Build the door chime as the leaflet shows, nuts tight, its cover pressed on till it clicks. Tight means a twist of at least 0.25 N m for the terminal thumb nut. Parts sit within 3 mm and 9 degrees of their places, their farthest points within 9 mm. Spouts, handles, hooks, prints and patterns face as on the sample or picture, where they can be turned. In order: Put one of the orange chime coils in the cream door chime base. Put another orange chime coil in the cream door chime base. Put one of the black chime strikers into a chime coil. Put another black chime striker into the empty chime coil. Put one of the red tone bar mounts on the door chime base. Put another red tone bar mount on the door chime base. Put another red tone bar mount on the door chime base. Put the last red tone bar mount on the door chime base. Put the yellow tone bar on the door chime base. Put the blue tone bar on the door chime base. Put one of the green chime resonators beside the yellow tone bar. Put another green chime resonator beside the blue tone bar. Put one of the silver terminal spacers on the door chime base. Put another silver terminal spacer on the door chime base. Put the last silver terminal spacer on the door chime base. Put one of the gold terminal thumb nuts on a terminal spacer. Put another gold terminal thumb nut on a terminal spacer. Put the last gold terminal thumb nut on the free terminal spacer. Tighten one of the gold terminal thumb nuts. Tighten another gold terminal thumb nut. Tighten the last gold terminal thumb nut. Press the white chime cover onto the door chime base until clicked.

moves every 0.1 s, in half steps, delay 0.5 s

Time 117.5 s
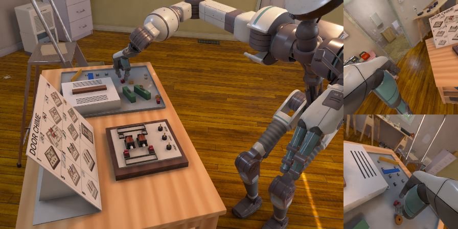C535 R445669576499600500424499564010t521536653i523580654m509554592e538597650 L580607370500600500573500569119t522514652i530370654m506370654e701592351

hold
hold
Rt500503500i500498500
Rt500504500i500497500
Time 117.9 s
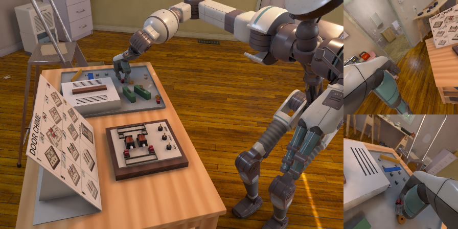C535 R445672576499600500424499564010t521536653i523580654m509554592e537597649 L580607370500600500573500569119t522514652i530370654m506370654e701592351

Rt500504500
Rt500504500i500497500
Rt500503500i500497500
Rt500503500i500497500
Rt500503500i500497500
Rt500504500i500496500
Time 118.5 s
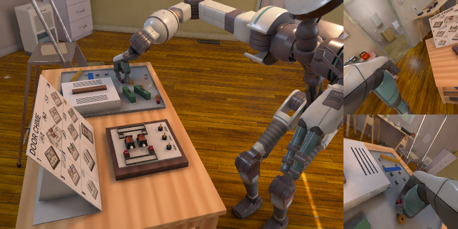C535 R445672576499600500424499564007t521539653i523578654m509554592e537597649 L580607370500600500573500569119t522514652i530370654m506370654e701592351

Rt500499500i500501500
Rt501504499i501497499m500500499
R500500500t501508497i501492497m500500496
Rt501511497i501489497
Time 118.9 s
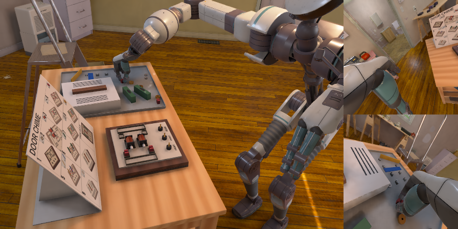C535 R445672576499600500424499564002t521543653i524575655m509554592e537597649 L580607370500600500573500569119t522514652i530370654m506370654e701592351

Rt501510497i501490497m500500496
Rm500500496
Rm500500496
Rm500500496
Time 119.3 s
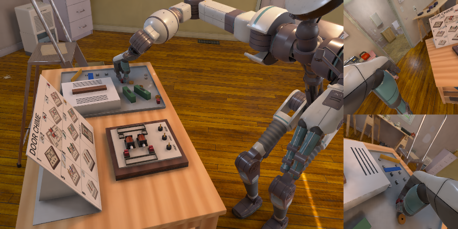C535 R445672576499600500424499564000t521544653i524574655m509554592e537597649 L580607370500600500573500569119t522514652i530370654m506370654e701592351

Rt502510497m500500496
R500492498
R500476498m500500496
R501462488500496500500
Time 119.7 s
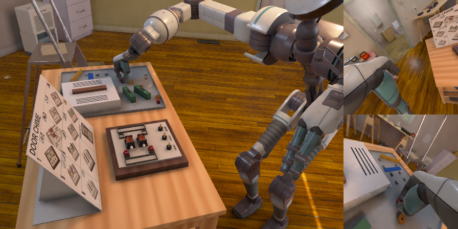C535 R445672576499600500424499564000t521545653i524573654m509555586e537597649 L580607370500600500573500569119t522514652i530370654m506370654e701592351

R504456470500492500500
R507454444502488500500m500501498
R510456421502482500500
R512462403502478502500
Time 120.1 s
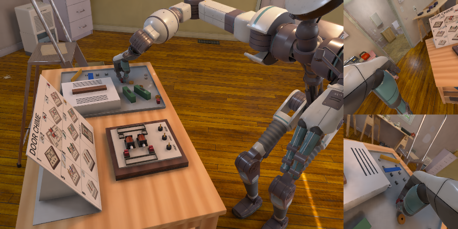C535 R445671576499600500423499564000t521545653i524573654m509555582e537597649 L580607370500600500573500569119t522514652i530370654m506370654e701592351

R513470393502476502500
R514476389500476500500
R514480389500474500500
R514484389500474502500
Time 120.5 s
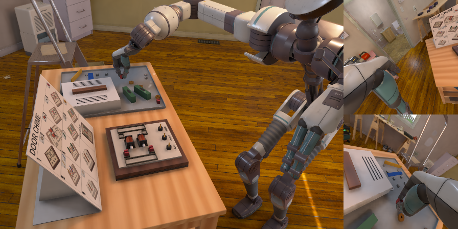C535 R446662568499600501419498559000t521545653i524573654m509555579e535597648 L580606371500600500573500569119t522514652i530370654m506370654e701592351

R514486389500474502500
R514490389500474502500e445504441
R514492389500474502500e447502437
R514492387500474502500e448504433
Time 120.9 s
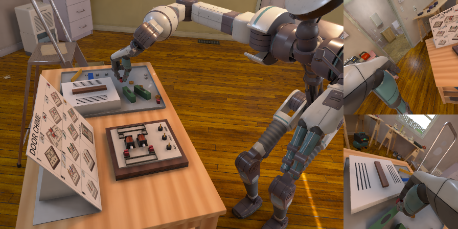C535 R449655545497600501410497544000t521545653i524573654m509556578e525599640 L580607370500600500573500569119t522514652i530370654m506370654e701592351

R516496387500474502500e449504427
R514498389500476502500e451502425
R514498389500474502500e455504424
R514500387498474502500e459504424
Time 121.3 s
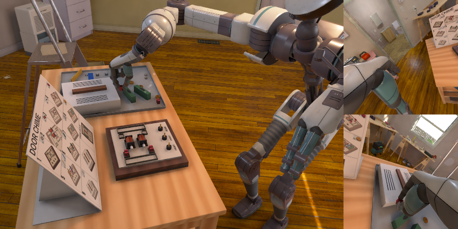C535 R452653522495600501404495526000t521545653i524573654m509556578e513600628 L580607370500600500573500569119t522514652i530370654m506370654e701592351

R516504389498474502500e463506427
R513508391498474502500e465506421
R513510391498474502500e469508424
R512512401498478502500e474508430
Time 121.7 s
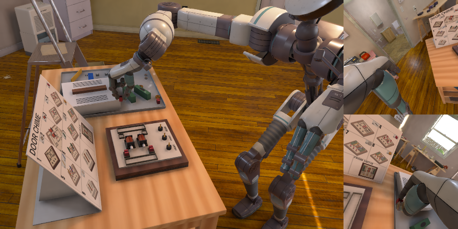C535 R455652498494600501401494508000t521545653i524573654m509556578e502601613 L580607370500600500573500569119t522514652i530370654m506370654e701592351

R512516421498482502500e481508441
R507522446498488502500
R503530474498494502500
R501526492
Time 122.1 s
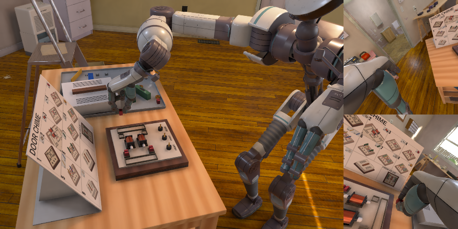C535 R458652474493600500401493489000t521545653i524573654m509556578e493602596 L580607370500600500573500569119t522514652i530370654m506370654e701592351

R500514502
hold
hold
hold
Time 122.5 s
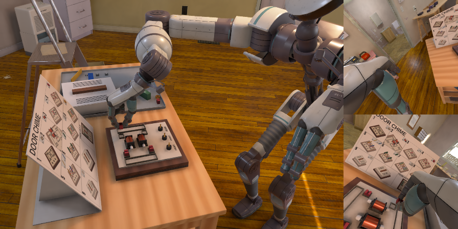C535 R460656459492600498403492477000t521545653i524573654m509556578e489604583 L580607370500600500573500569119t522514652i530370654m506370654e701592351

R500512500
R500522500
R500526500
R498520500
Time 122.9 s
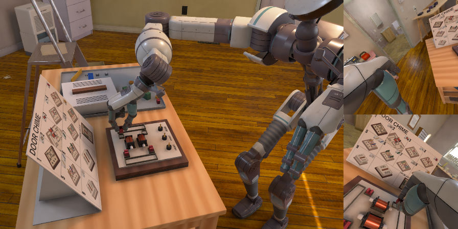C535 R460659459492600498403491477000t521545653i524573654m509556578e489605583 L580606370500600500573500569119t522514652i530370654m506370654e701592351

R500516500
R500512500
hold
R500506500
hold
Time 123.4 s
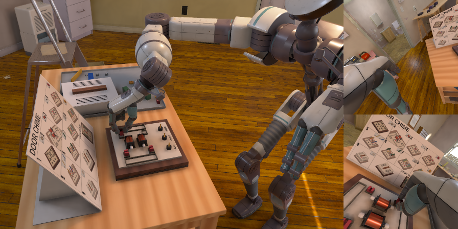C535 R460663458492600498403492477000t521545653i524573654m509556578e489607583 L580607370500600500573500569119t522514652i530370654m506370654e701592351

hold
R500514500t502512496i502488496
R500522500t503515495i503485495
R500528500
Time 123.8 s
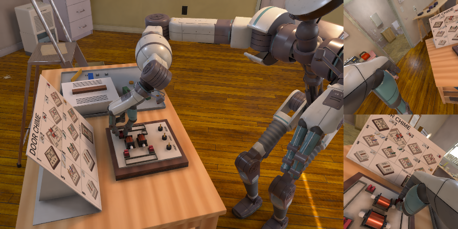C535 R460665458492600497403491477000t521545652i524573654m509556578e489608583 L580606370500600500573500569119t522514652i530370654m506370654e701592351

R500532502
R498534502t502515496
R498538502e500504498
hold
R496536501
R496528501
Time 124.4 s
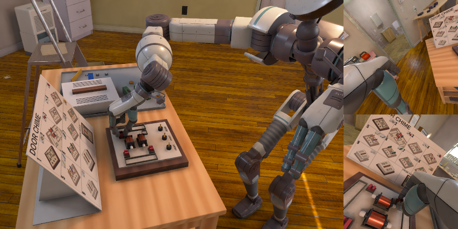C535 R460666458491600497403491477000t521546652i525573654m509556578e489609582 L580606371500600500573500569119t522514652i530370654m506370654e701592351

R496518501
R496508500
R498502500
R498502500
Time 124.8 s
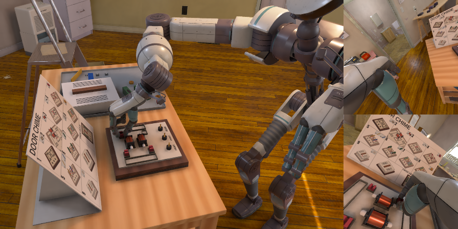C535 R460666458491600496403490478000t521547652i525574654m509556578e489608583 L581606371500600500573500569119t522514652i530370654m506370654e701592351

hold
hold
R498500500
R498496500
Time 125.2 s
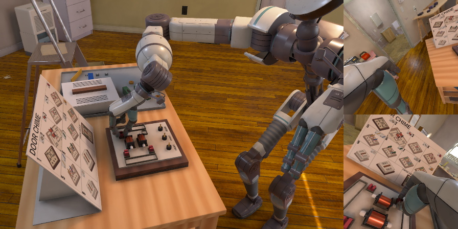C535 R460665458492600497403491478000t521546653i525573654m509556578e489608583 L580606370500600500573500569119t522514652i530370654m506370654e701592351

hold
R500496500
hold
hold
Rt501512496i501489496
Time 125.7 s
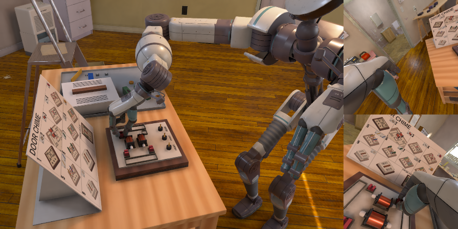C535 R460665458492600498403492477000t521545653i525573654m509556578e489608582 L580606370500600500573500569119t522514652i530370654m506370654e701592351

Rt500504499i500496499
R500498500t500499500i500501500
hold
Ri500501500
Rt500500499i500501500
Rt500498500i500503500
Rt500496500i500504500
Ri500502500
Rt500496500i499501500m500499505
Rm500499507
Rt501499500m500501509
hold
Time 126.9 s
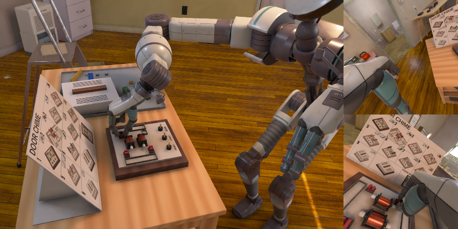C535 R460665458492600498403491477003t521543653i525576655m509556578e489608582 L580607370500600500573500569119t522514652i530370654m506370654e701592351

Rm499501505
hold
hold
R500494500m500500502
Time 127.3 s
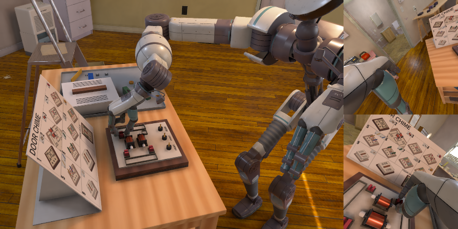C535 R460665458492600498403491477008t521538653i524578655m509555582e489608582 L580607370500600500573500569119t522514652i530370654m506370654e701592351

R500484500
R498476502502496496500m500499502
R496474503503492492500
R494476503503490490500m500499501
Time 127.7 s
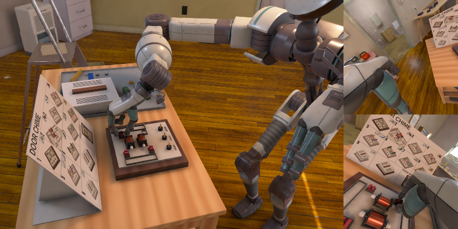C535 R460665458492600498403491477008t521538653i524578655m508556589e489608583 L580607370500600500573500569119t522514652i530370654m506370654e701592351

R496478503501490490500m500499501
R496484501501492492500e501486506
hold
hold
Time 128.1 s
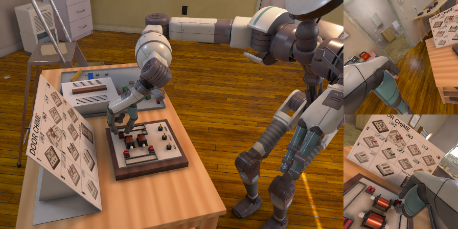C535 R460662458493600498403492476008t521538653i524578655m508556591e489607583 L580607370500600500573500569119t522514652i530370654m506370654e701592351

hold
hold
Rt500502500i500499500
Rt500505500i500496500
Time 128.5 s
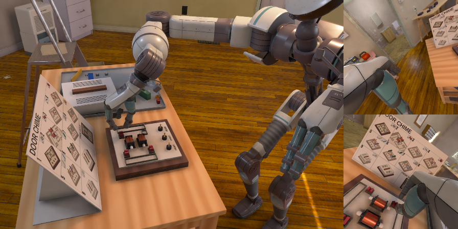C535 R459657459499600499405499470008t521538653i524578655m508554593e489604584 L580607370500600500573500569119t522514652i530370654m506370654e701592351

hold
Rt500504500i500496500
Rt500504500i501496500
Rt500504500i501496500
Rt500504500i501496500
Rt500504500i500496500
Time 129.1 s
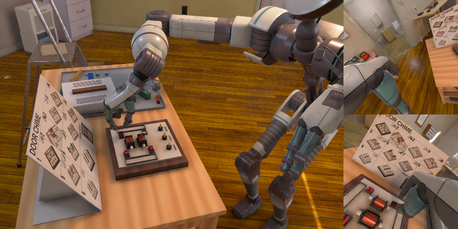C535 R459657459500600500405500469005t522540653i524577655m508554593e489604584 L580607370500600500573500569119t522514652i530370654m506370654e701592351

Rt500504500i500496500
Rt499504500i500496500
Rt500504499i501496499
Rt502516494i503484494m500500497
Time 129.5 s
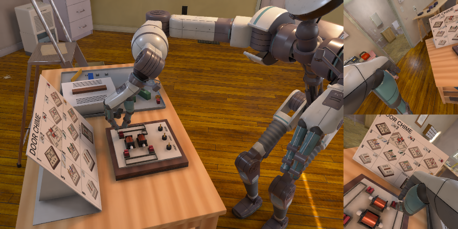C535 R459657459500600500405500469000t522545653i525572655m508554593e489604584 L580607370500600500573500569119t522514652i530370654m506370654e701592351

Rt503529487i505471486m500499496
Rt502521492i503479491
Rt501512495i502487495m500500496
Rt500504498i498495498m500500496
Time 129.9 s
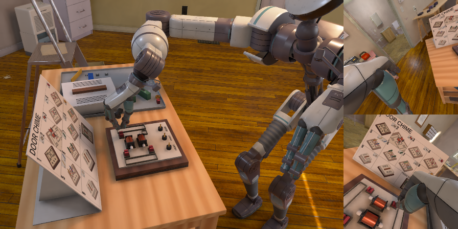C535 R459657459500600500405500469000t522549653i525568655m508554593e489604584 L580607370500600500573500569119t522514652i530370654m506370654e701592351

R500506502500502502500t500498500i492502500m501500496
R500512504i497501500m501500496
R500516504t503499500m500501497
R500514502m500501499
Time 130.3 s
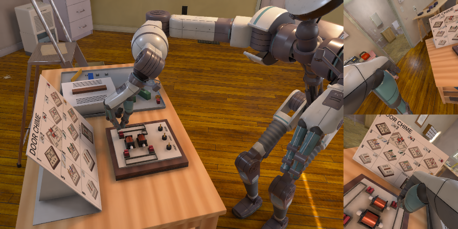C535 R459657459500600500405500469000t522552652i529565655m508553589e489604584 L580607370500600500573500569119t522514652i530370654m506370654e701592351

R500512500m500501501
R500508500
R500504500
Rm500500501
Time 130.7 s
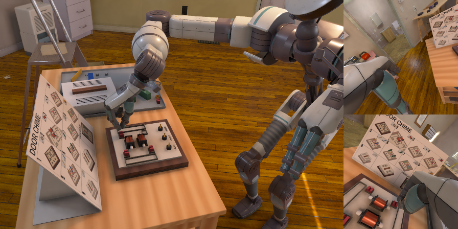C535 R459659460499600499405499470000t518551652i526566655m509554585e489604585 L580607370500600500573500569119t522514652i530370654m506370654e701592351

hold
hold
R500512500
R500524500
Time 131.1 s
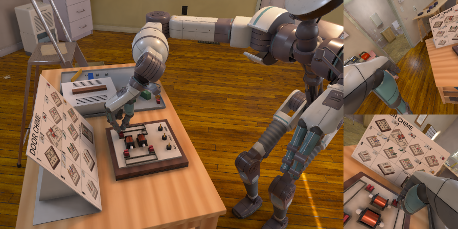C535 R459661460499600500405499470000t519550652i526566655m509555584e490606585 L580607370500600500573500569119t522514652i530370654m506370654e701592351

R500530502
R502536502t503515495i502487495m500500501
R502536500t505528488i505474487m500500499
R502532498t507536483i507467482m500500497
R504514499e499496496
R506494501m500500496e498488498
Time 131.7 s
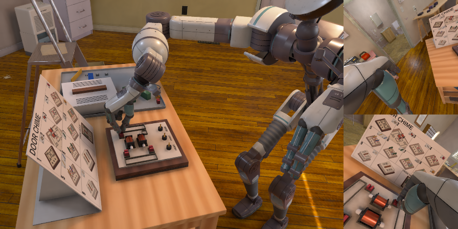C535 R459662460498600499404498470000t519550652i526565654m509555585e490606585 L580606370500600500573500569119t522514652i530370654m506370654e701592351

R504482500i507467482
R502472500t510533485m500501497
R502464500i507467482
R500466500
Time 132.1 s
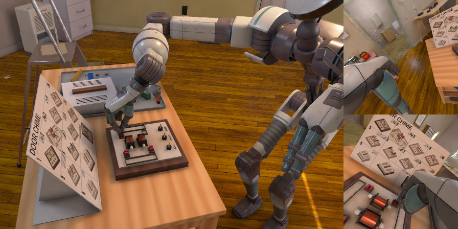C535 R458662460497600498404497471000t517553651i525563653m509555584e490607585 L580606371500600500573500569119t522514652i530370654m506370654e701592351

R498478500t510533484
R498492500
hold
Rt509526488i506472486m500501497
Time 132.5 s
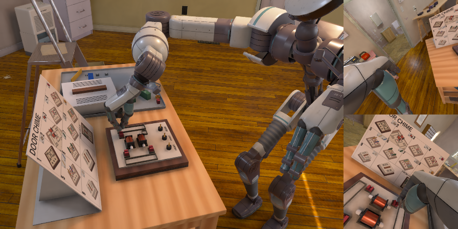C535 R459659460499600499405498470000t516554651i525563654m509555580e490605585 L580607370500600500573500569119t522514652i530370654m506370654e701592351

R502500502500498500500t508522490i505476489
R508494517500488500500t507511494i504487494m500499501
R516490534500474500500t505491499i501507499m500497509
R520490549500466498500t503477501i498522502m499498514
